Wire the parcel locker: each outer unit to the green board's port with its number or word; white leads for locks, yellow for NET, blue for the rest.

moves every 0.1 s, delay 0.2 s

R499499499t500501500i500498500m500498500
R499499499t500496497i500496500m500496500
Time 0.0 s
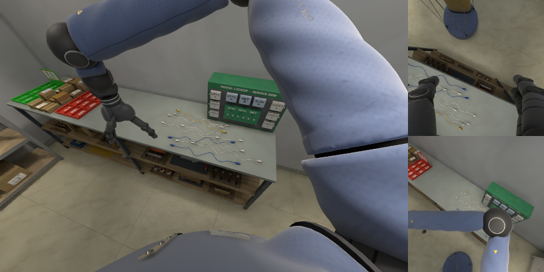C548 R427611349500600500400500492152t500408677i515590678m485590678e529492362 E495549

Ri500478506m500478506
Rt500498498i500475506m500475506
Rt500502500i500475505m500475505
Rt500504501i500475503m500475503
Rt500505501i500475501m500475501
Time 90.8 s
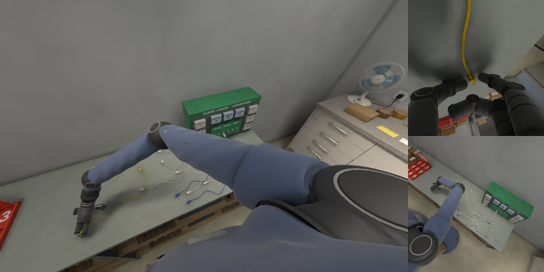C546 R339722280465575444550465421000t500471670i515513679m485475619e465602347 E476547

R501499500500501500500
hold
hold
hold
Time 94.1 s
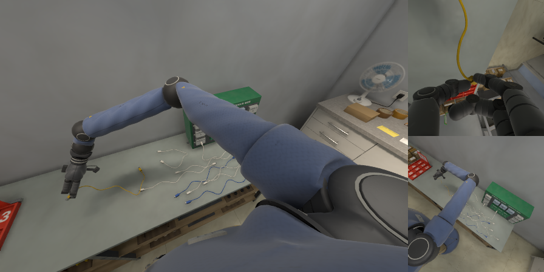C547 R342662313462574445548465420000t500478668i515503672m485475619e480562372 E476547

R490454523500498500500
R489454523500498499500
R488454524500498500500
R487454524500498500500
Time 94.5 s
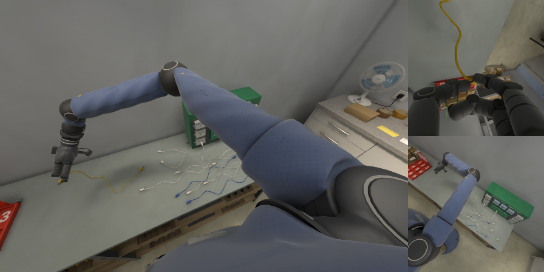C547 R338643324463574444550465421000t500478668i515503672m485475619e478549372 E476547

R486455524500498500500e484467486
R485455523500498500500e480469481
R484457523500498500500e478472479
R482466519500498500500e474481476
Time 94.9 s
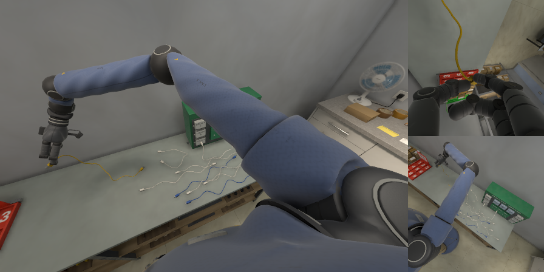C547 R332624335465574443552464422000t500478668i515503672m485475619e473535367 E476547

R481479515501498500500
R482497505
R485515496500499500500
R490532487500498500500
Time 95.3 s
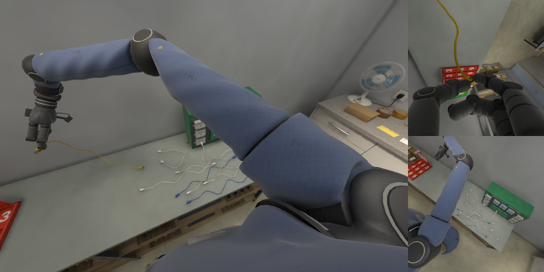C547 R325612343467574442554464424000t500478668i515503672m485475619e464529358 E476547

R495542481
R498547477501499500500
R501547477501498500500
R502546476
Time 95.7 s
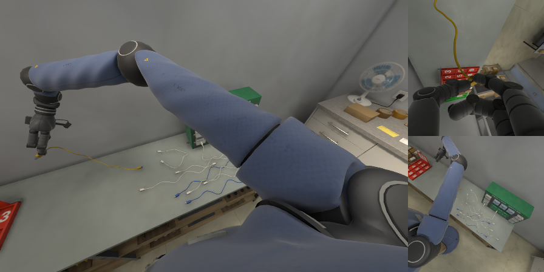C547 R321624339469574441556464425000t500478668i515503672m485475619e459536355 E476547

R502546475500499501500
R504547476500499501500
R504547476500498500500
R505546475
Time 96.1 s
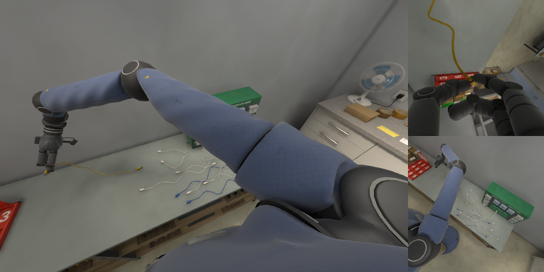C547 R321647328470574440558464427000t500478668i515503672m485475619e456552353 E476547

R506545474501499500500
R508544474
R508544473500499500500
R509544473
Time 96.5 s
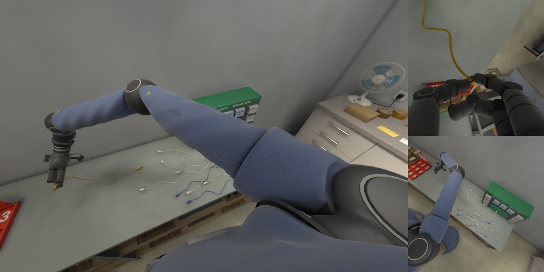C547 R323667318472574439560464428000t500478668i515503672m485475619e455564351 E476547

R510543472
R513542472
R514542471
R515541471
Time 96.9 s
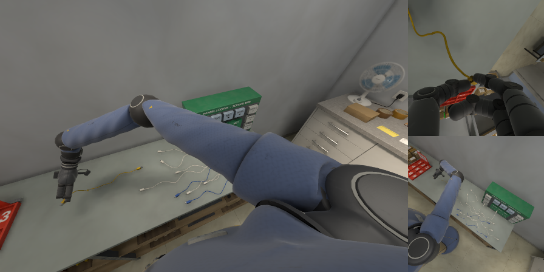C547 R326686307472574439560464429000t500478668i515503672m485475619e456577348 E476547

R515540470
R517539470
R517538470
R516534473e506522494
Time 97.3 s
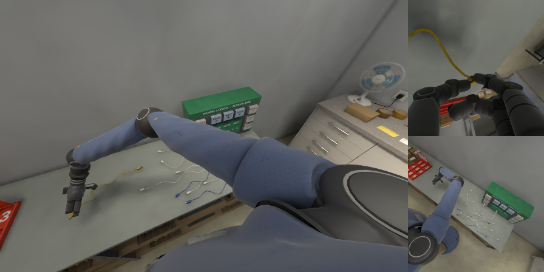C547 R332704294472574439560464429000t500478668i515503672m485475619e458589346 E476547

R515528477
R511519484
R508512489
R504505494
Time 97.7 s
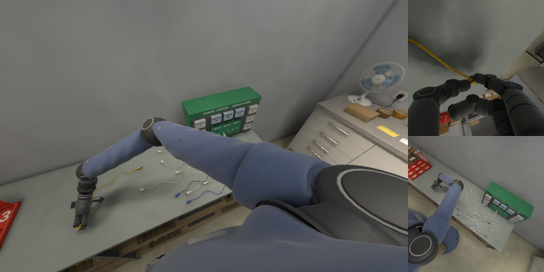C546 R338717285472574439560464429000t500478668i515503672m485475619e459596345 E476547

R502501498
hold
hold
Rt500492502i500510506
Rt500487503i500515507
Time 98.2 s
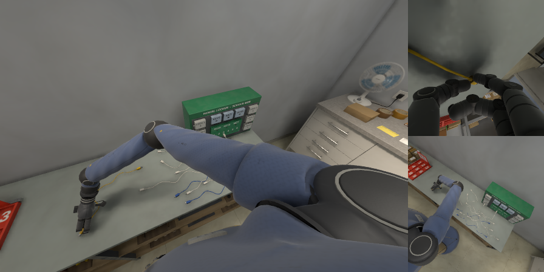C546 R340721282472574439560464429000t500478668i515503672m485475619e460599344 E476547

Rt500484502i500519508
Rt500493501i500512505
Rt500503500i500500501
Rt500507500i500493498
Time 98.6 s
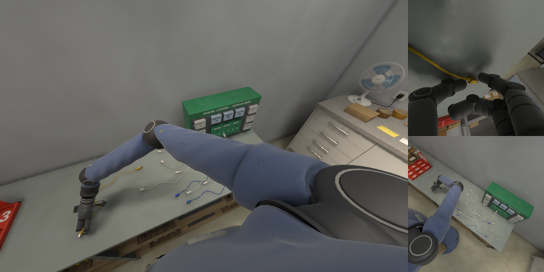C546 R340721282472574439560464429009t500465670i515518680m485475619e460598344 E476547

Rt500506500
hold
Ri500498499
hold
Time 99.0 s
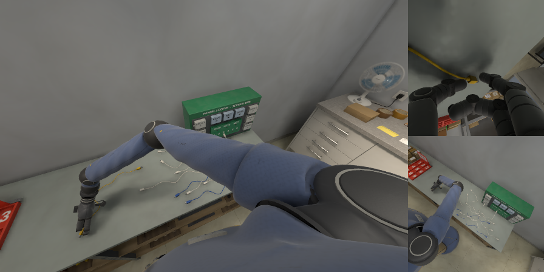C546 R340721282472574439560464429001t500471670i515514679m485475619e460598344 E476547

hold
hold
R502493501
R504487503500501500500
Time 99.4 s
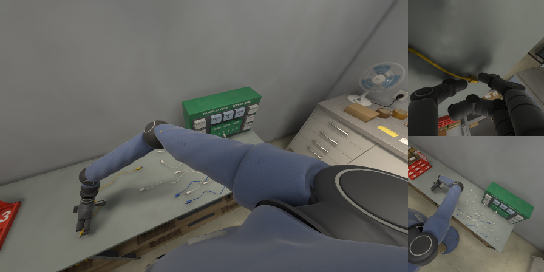C546 R340721282472574439560464429000t500471670i515513678m485475619e460598344 E476547

R510480510500503500500
R516476516500506500500
R523474526500510501500
R529476533500513501500
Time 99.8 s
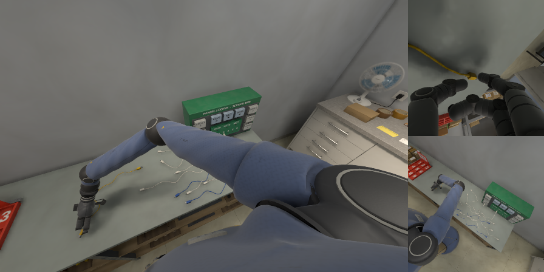C546 R343715285470574440558464427000t500471670i515513678m485475619e467595353 E476547

R534481538500516500500e555497542
R535486539499517500500e556500537
R536491540499518500500e559504533
R536494541499518500500e560507528
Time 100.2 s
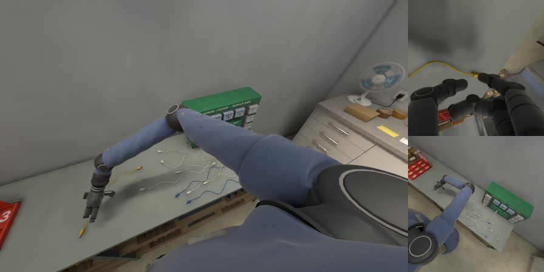C547 R354706299458575448542465416000t500472670i515513678m485475619e489593370 E476547

R536495541500518500500e559507524
R535496541500518500500e557506520
R535497540499518500500e556506517
R535497540499518500500e554504514
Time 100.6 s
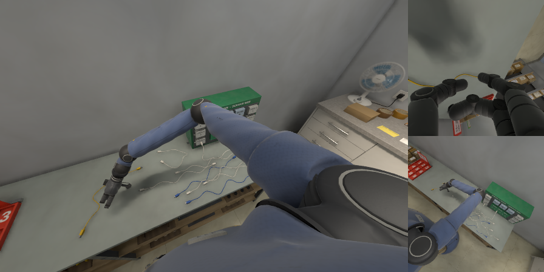C547 R367704315447575459521465409000t500472670i515513678m485475619e508595379 E476547

R535498540500518500500
R534497540500518500500
R534498540500519500500e550504506
R534497541500519500500e548501505
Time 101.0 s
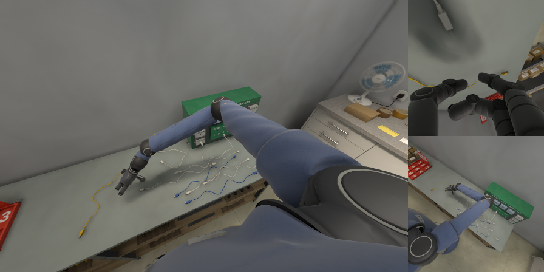C547 R382703333438574474496464407000t500472670i515513678m485475619e530596385 E476547

R534498540501518500500e546502503
R534498540501518500500e544502501
R534499540500519500500e542502499
R534499541500519500500e540502498
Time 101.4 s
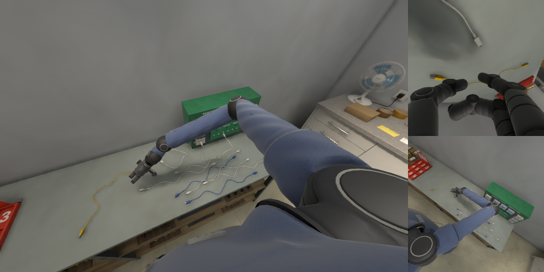C547 R396702351434574492471464411000t500472670i515513678m485475619e550597387 E476547

R534501540500518500500e538503497
R533503540501518500500e534503496
R532508539501518500500e530505495
R530512536501516500500e526507494
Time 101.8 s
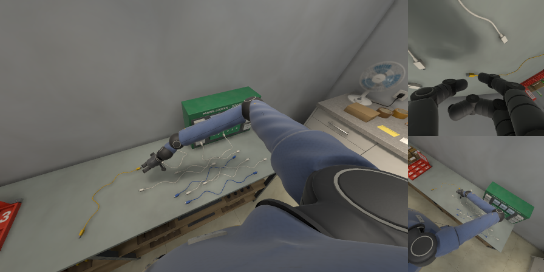C547 R411702369434574510448464422000t500472670i515513678m485475619e567598387 E476547

R525515530500512500500e520508494
R519517523500509500500e514508494
R512516514501506500500e508508495
R507512507
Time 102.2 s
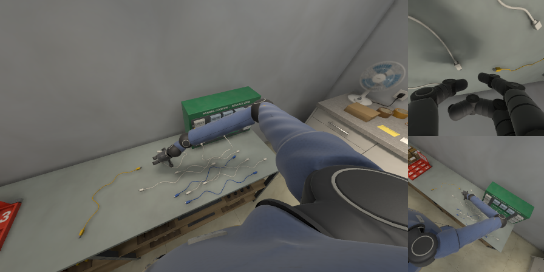C547 R423707386438574524432464436000t500472670i515513678m485475619e578600385 E476547

R502506502
hold
hold
hold
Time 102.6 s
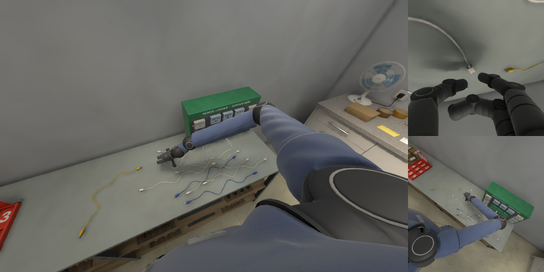C547 R427713390439574528429464439000t500472670i515513678m485475619e580603383 E476547

hold
hold
R499499498
R498499498
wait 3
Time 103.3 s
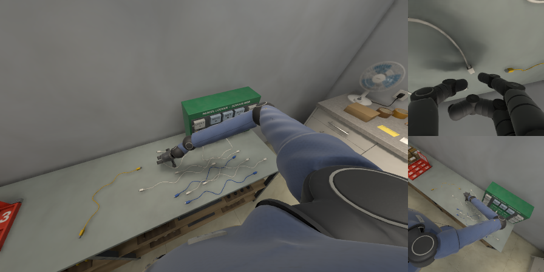C547 R427713390439574528429465439000t500472670i515513678m485475619e580603383 E476547

R497502500
R495507501
R493512501499500500500
R492514501
R494514500
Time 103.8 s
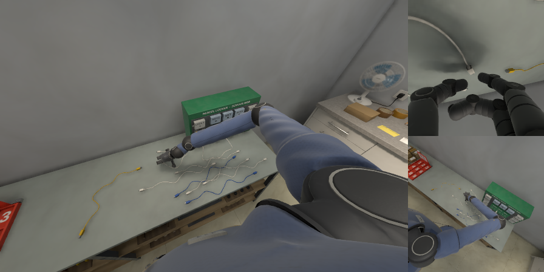C547 R425716390439574528429465439000t500472670i515513678m485475619e577605383 E476547

R498512499
R501509499e498504499
R500505499e498502500
R499501499e499501500
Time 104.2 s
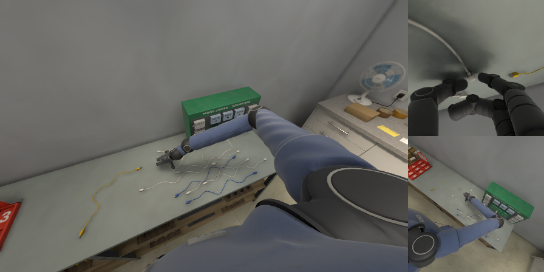C547 R424722391439574527429464439000t500472670i515513678m485475619e575608382 E476547

Re500501499
hold
hold
Rt500508499i500489494
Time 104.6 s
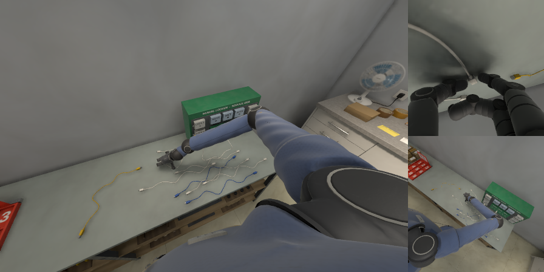C547 R424722391439574527429464439000t500472670i515513678m485475619e575608382 E476547

Ri500484492
Ri500485492
Rt500506498i500484490
Rt500510495i500480488
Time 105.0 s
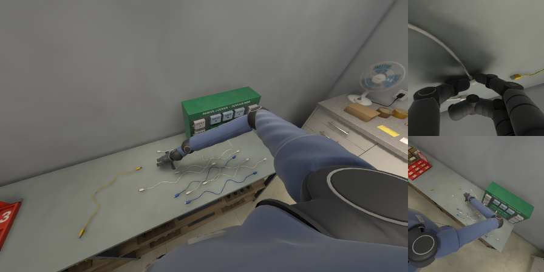C547 R424723391439574527429464439000t500476670i515506674m485475619e575608382 E476547

hold
Rt500511494
Rt500513494
Rt500514494
